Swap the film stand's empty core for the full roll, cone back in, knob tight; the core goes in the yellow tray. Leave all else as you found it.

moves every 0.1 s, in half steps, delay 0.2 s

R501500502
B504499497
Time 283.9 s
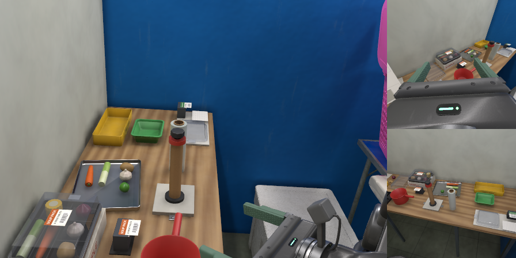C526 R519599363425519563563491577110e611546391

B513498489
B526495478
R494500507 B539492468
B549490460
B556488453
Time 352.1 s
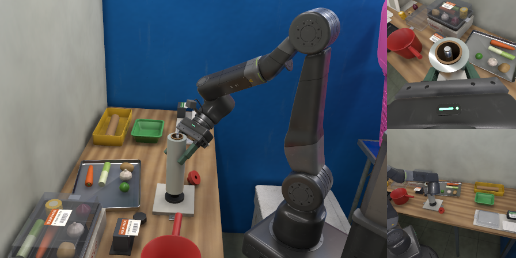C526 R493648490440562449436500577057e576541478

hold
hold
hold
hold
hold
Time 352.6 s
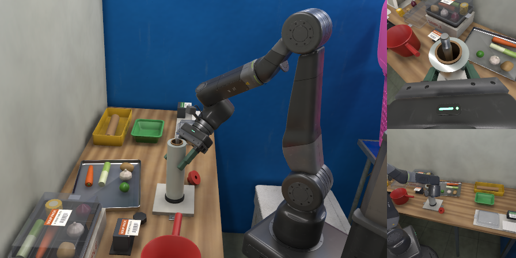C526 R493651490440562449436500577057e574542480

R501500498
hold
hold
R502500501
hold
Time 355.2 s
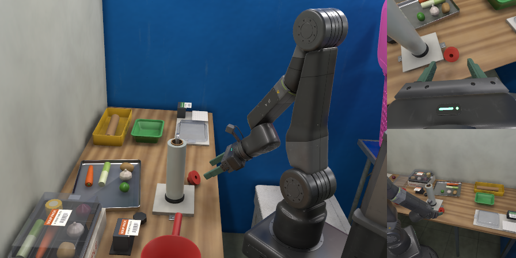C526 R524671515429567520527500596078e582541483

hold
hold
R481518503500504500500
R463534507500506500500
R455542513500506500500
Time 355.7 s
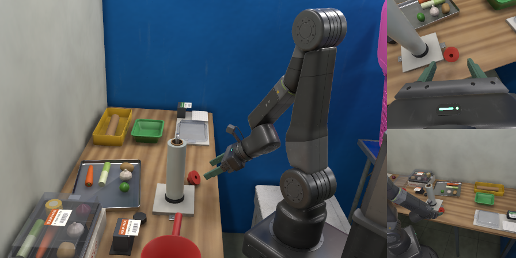C526 R521674516429567521529500596078e580542487

R460538512
R466532512501500502500
R473524509501500502460
R484514504500500500460
R496504499500500500460
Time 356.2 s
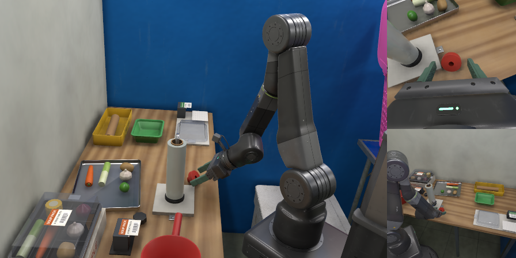C526 R512682519429566523531500595078e566550505

hold
R499502502502500501460
R499502504500500500490
R499502504501500498490
R500502500501500498490
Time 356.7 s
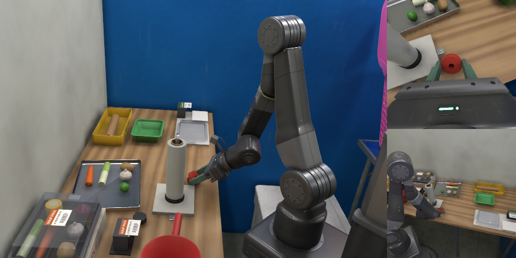C526 R511683519428566522530501595050e565551506

hold
hold
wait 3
R499476498501488504500
R497452495503474511500
R496436493505466514500
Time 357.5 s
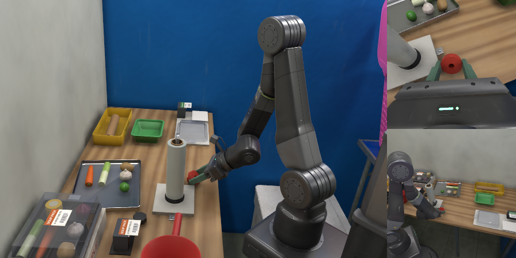C526 R511681519427565520527500596050e566549504

R496430491503462513500
R495422488503454511500
R496416484504446507500
R495412478503438503500
R496410476504434501500
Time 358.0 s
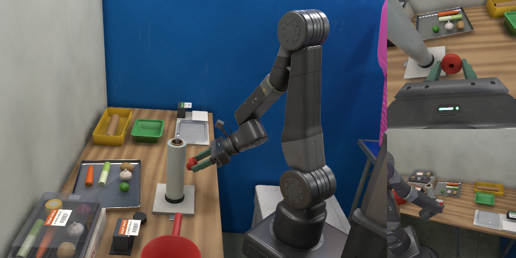C526 R510664516417556495493498600050e578542487

R498412477505434497500
R500414477508436494500
R498418477513440489500
R498422477519444482500
R495426478525448478500
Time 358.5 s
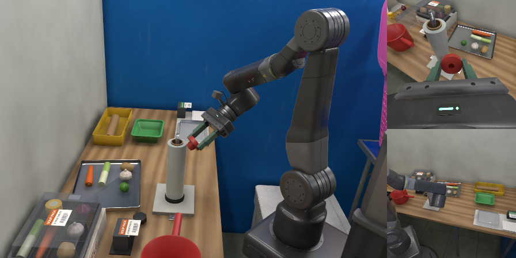C526 R509640511436560453438495578050e583541478

R493430480530450473500
R490438477536456472500
R486448474541462471500
R477460469546470473500
R468474465552478476500
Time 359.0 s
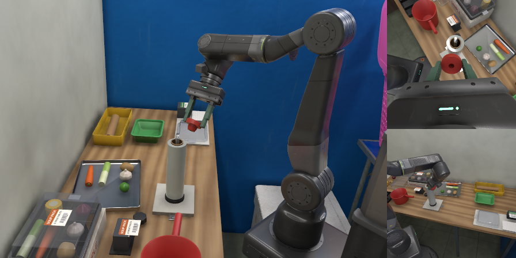C526 R507621505477585453409497541050e586540471

R463488459552486483500
R461498459549492488500
R469502469537496493500
R478504480524498496500
R490502491511500499500
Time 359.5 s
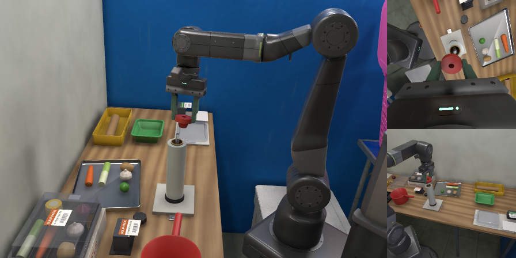C526 R498616494499600494403501526050e585540468

hold
hold
hold
hold
R504500501
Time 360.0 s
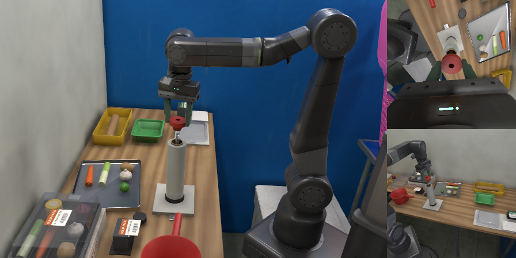C526 R496617493500600502403500525050e584540468

hold
hold
hold
R502516501
R502534501
R502544501
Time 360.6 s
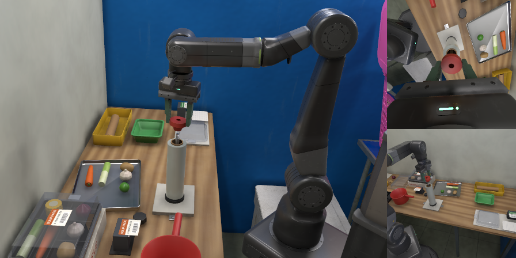C526 R497618493500600502403500525050e584540468

R502544501
R500538500
R500532500
R502524501
R502520501500500500526
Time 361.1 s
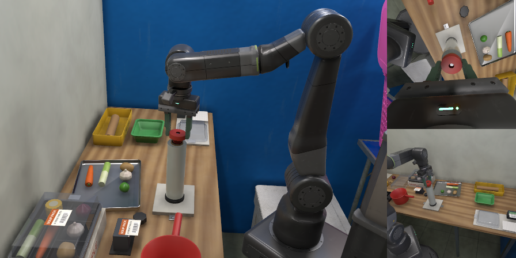C526 R496630493500600502403500525050e580540468

R502510501
hold
R502504501
hold
hold
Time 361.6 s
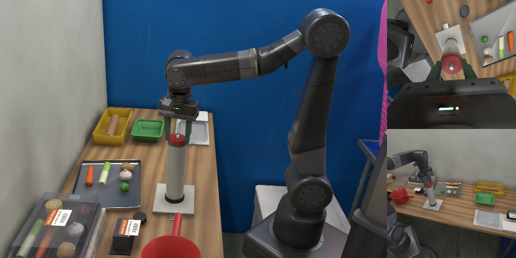C526 R496632493500600502403500525075e580540468

hold
hold
R502470501
R497442495500498500488
R479430476500490500500
R458442454500480500500
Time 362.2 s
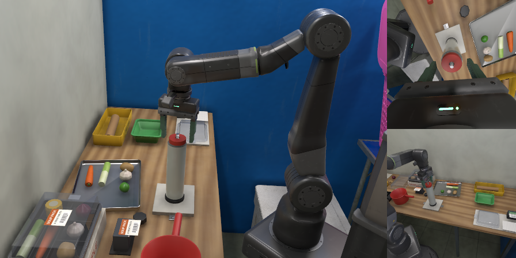C526 R496624492500600502403500524075e581540468

R441484435500468500500
R436534429498458499500
R447578443498456499500
R465604462498458499500
R475616471498460499500
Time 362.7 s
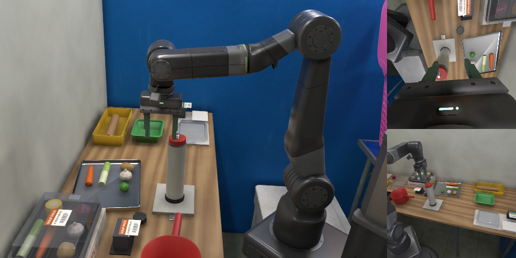C526 R482627477501600501400501494064e570542466

R478618474498460501500
R478618474498460501500
R478614474499460502500
R479606476499464502500
R483590479498470501500
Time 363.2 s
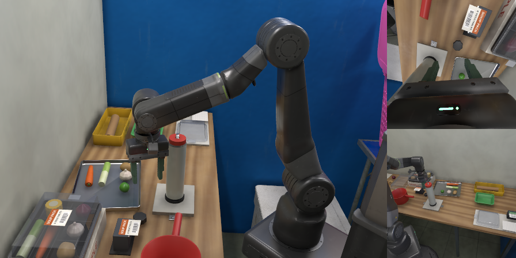C526 R475659469501600501409501458064e551548462

R490564485498478499500
R494536492500486500500
R497516497
R501506498499498502500
hold
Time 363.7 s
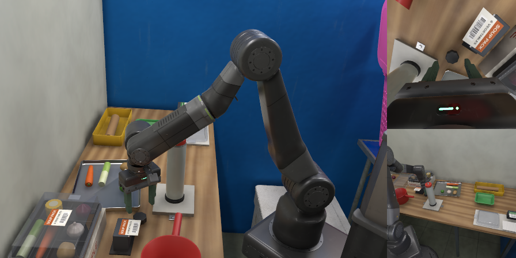C526 R472675465501600500419501442064e540554459

hold
hold
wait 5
R500526500
R500554500
R500560500
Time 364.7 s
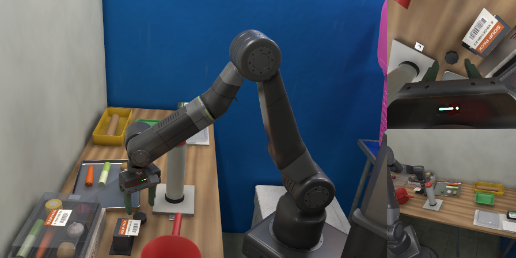C526 R472677465500600500419500442064e538554459

R502546501500500500460
R504524501500500500460
R502508501500500500460
hold
R502498501500500500460
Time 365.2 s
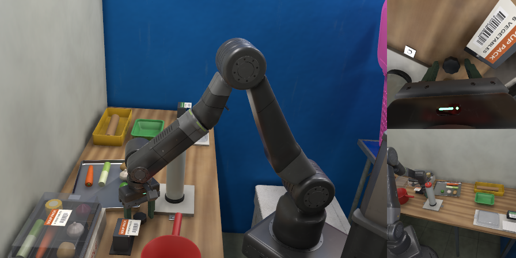C526 R472688465500600500419500442052e532559458

hold
hold
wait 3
R502490501
R501478502499498502500
R505446505499484502500
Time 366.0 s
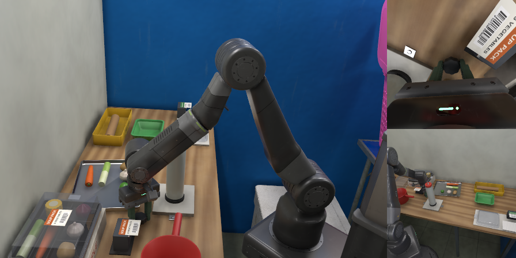C526 R471686465500600500419500441040e532558458

R511416511500468500500
R518396517500446500500
R523394523501428498500
R524394525501420498500
R524394525500418500500
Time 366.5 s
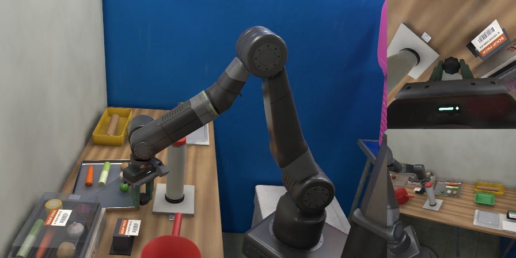C526 R475662469500600500454500411040e547549462

R524392525500418500500
R526394526500418500500
R527398530500418500500
R530406535500420500500
R539422541502420501500
